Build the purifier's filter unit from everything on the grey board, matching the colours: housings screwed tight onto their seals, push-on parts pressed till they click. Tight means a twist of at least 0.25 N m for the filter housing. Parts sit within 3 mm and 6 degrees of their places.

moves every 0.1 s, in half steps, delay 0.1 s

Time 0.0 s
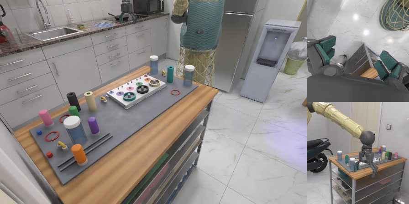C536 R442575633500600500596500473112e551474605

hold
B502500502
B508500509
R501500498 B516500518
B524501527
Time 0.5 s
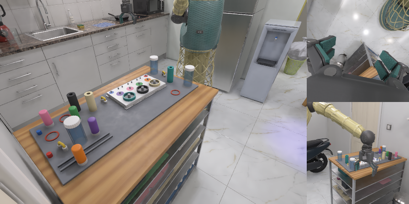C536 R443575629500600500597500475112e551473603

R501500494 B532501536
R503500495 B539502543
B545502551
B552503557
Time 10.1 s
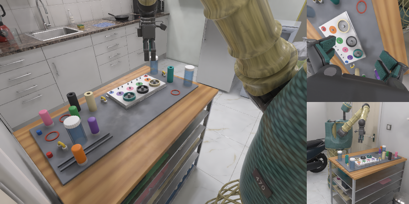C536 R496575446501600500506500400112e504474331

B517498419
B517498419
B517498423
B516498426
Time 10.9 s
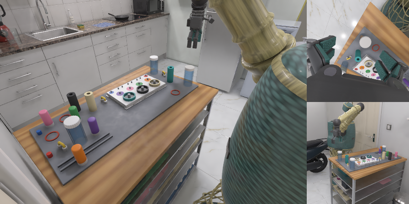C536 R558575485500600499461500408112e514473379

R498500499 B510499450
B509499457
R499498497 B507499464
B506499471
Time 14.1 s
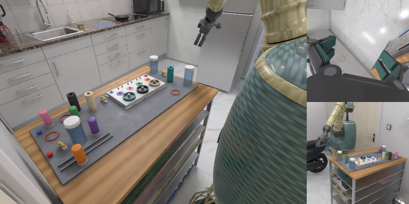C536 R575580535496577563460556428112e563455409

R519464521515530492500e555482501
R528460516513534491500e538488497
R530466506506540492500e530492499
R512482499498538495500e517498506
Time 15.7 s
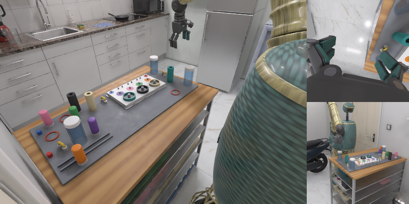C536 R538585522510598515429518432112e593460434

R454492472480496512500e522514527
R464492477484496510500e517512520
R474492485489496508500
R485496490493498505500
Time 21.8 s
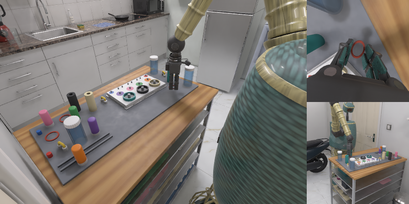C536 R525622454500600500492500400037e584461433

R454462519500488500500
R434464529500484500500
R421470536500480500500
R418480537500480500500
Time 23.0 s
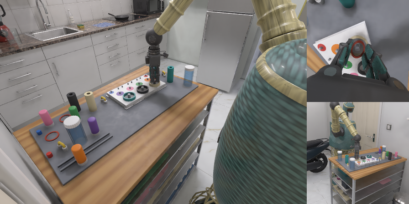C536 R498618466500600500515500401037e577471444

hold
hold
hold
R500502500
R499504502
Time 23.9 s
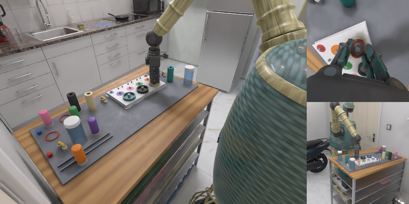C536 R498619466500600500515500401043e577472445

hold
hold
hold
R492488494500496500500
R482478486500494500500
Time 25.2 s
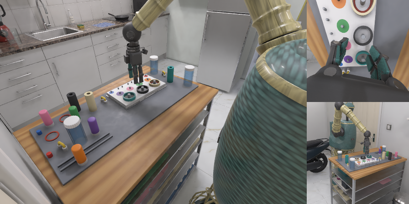C536 R471607446500600501548500412062e564471438

R416484435499470502500
R416484435499470502500
R416486435500470500500
R415486434500470500500
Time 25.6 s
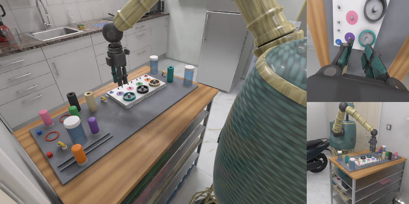C536 R452603432500600501566500425034e552475435

R416490435499470502500
R415490437499470502500
R415492437500470500500e439536483
R416492435500470500500
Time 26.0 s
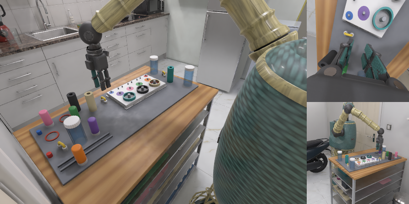C536 R434600418500600501582500442034e539480429

R416494435499468502500
R416496435499468502500
R415498434499470502500
R415500434499470502500
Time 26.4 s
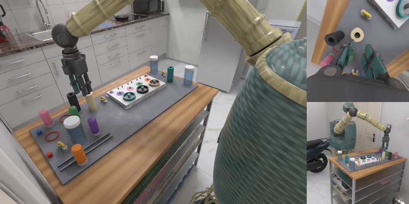C536 R415599404501600500593499463034e524489424

R416502435500470500500
R418504436502470501500
R416510435501470503500
R416514435501470503500e434570453
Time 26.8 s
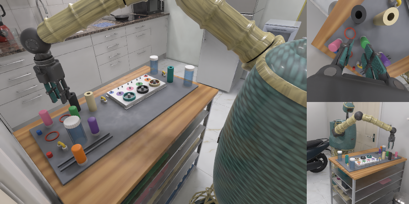C536 R397600390501600500599499485034e509500414

R417520438499470502500e436576449
R419530439499472502500e437580439
R428544443501474503500e441584439
R440556454501478503500
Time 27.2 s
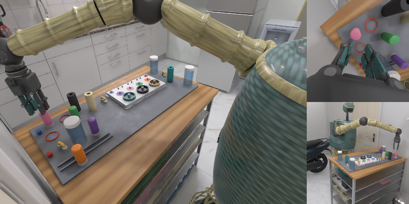C536 R379605376501600500600499507034e495517402

R464564475501488503500
R485566490501496503500
R498554499
R501534503
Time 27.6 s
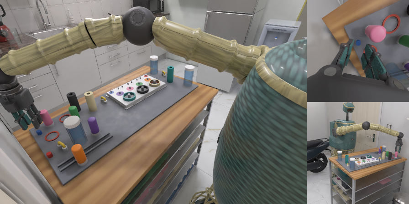C536 R372619371500600500599500516034e487531394

R501516503500500500500
R500504500
hold
hold
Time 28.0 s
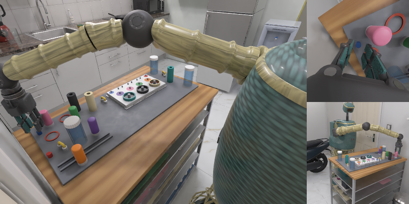C536 R372622371500600500599500516034e486534394

R501506503
R500516504
R500526504
R500530504
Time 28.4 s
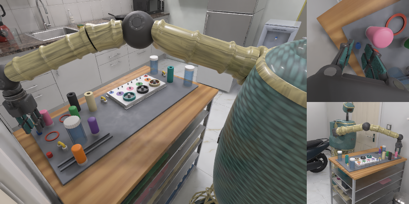C536 R372624372500600500599500516034e486534394

R501526503
R502518501
R501508498
hold
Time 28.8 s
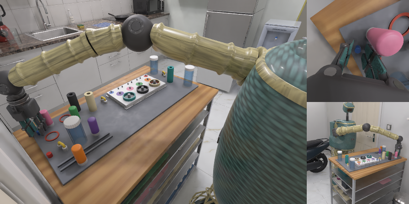C536 R372629372500600500599500516034e486537394

R500500500500500500466
hold
hold
hold
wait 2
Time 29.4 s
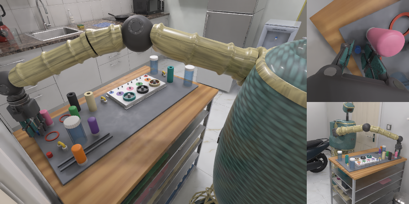C536 R372629372500600500599500516024e486537394

hold
hold
hold
hold
R500486500
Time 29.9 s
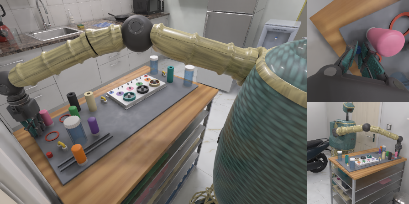C536 R372629372500600500599500516013e486537394

R500468500
R500442500
R502422501
R511408510500504500500e519448512
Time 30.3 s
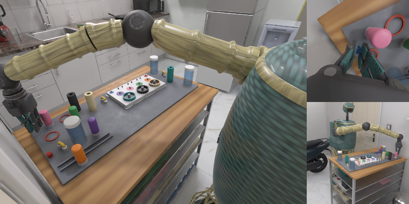C536 R372620372500600500599500516013e487534394

R521408520500510500500e528440525
R537420541500520500500
R554438561498528499500
R565456571498532499500
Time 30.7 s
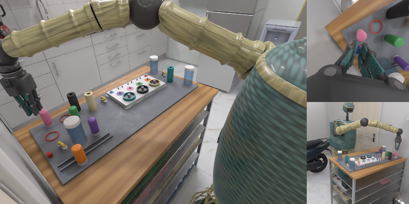C536 R378602379499600501600501505013e493520399

R570470578499536497500
R570482578499538497500
R571488581501538498500e560448558
R571494581500538500500
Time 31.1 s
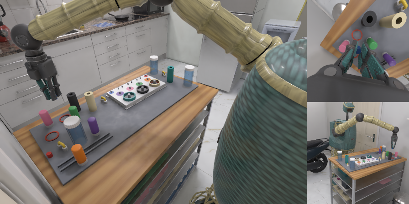C536 R393596395500600500598500478013e505505412

R571500581500538500500
R572506579499538497500
R570510578499536497500
R569514580501536498500
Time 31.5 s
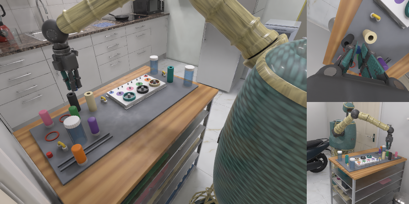C536 R409597413500600500587500451013e519495422

R570518578500536500500e552476540
R569524576500536500500e549480541
R568530577501536498500e544484533
R566538574501534498500
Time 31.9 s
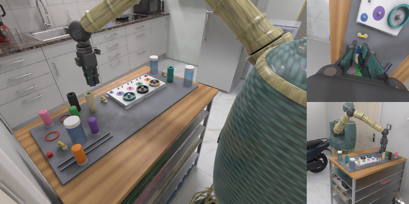C536 R424601430499600500571500429013e530489431

R560548567500532500500
R546552550500524500500
R532554534501516498500
R514546516501508498500
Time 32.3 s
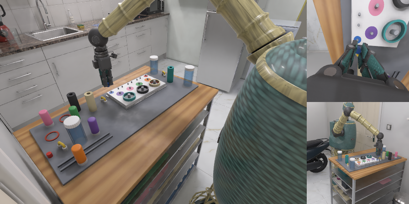C536 R436612443500600500555500416013e537488437

R503532504
R500516500
hold
hold
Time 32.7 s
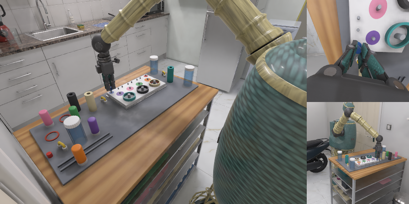C536 R437618444500600500553500415013e535491438

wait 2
R500500500
R501502503
R501506503
R500508500
R500510500
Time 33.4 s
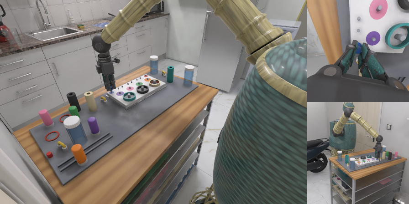C536 R437619444500600500553500415013e535491438

R500510500
R500510500
R500510500
R501512498
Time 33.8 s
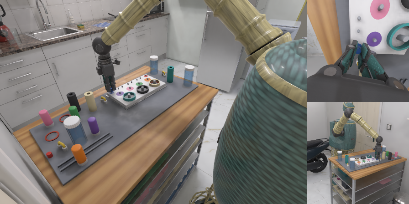C536 R437621445500600500553500415013e534492439

R501512498
R500512500
R500514500
R500518500
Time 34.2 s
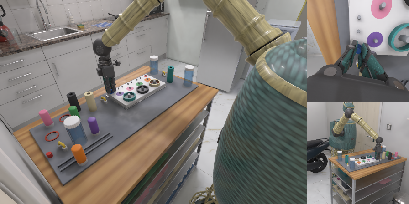C536 R437623444500600500553500415013e533493439

R500522500
R497502501
R500502500
hold
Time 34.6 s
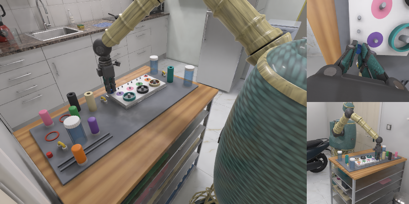C536 R437623445500600500553500415013e533493439

hold
hold
hold
R501498498
R501496498
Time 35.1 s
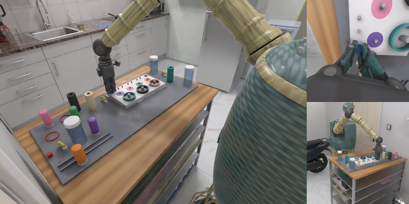C536 R437623445500600500553500415013e533493438

hold
R501494498
hold
hold
R500496500
R500498500500502500510
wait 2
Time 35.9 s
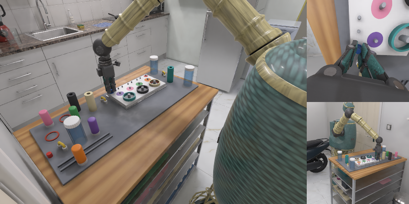C536 R437623445500600500552500415014e533493438

R501502498
R501500498
R501484498
R498466495
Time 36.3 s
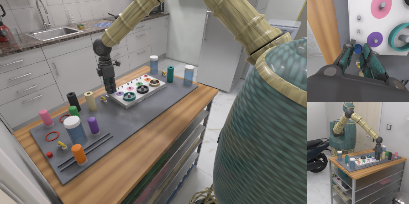C536 R437623444500600500552500415023e533493438

R494446481500498500500
R489432465500496500500
R479430444500496500500
R473436426500496500500
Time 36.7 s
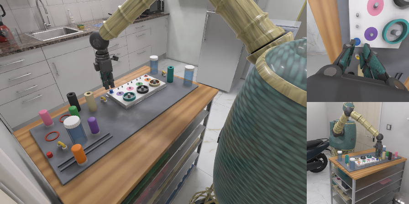C536 R435612441500600500553500415023e536487435

R468448412500494500500
R466456409500492500511e482484457
R465464406500492500500e477490457
R465470406500494500500
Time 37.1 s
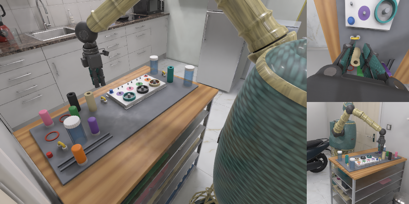C536 R429600423500600500557500418024e533482425

R465474401498494499500
R463478400498494499500
R462484402500492500500
R464490403500492500500
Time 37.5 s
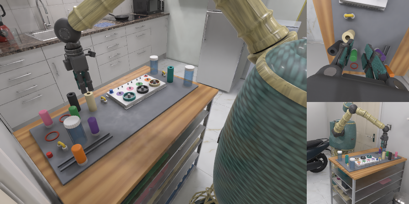C536 R421594402500600500561500421034e527480414

R464494399499492502500
R464498399499494502500e464514452
R463502400500494500500
R462508402498492499500
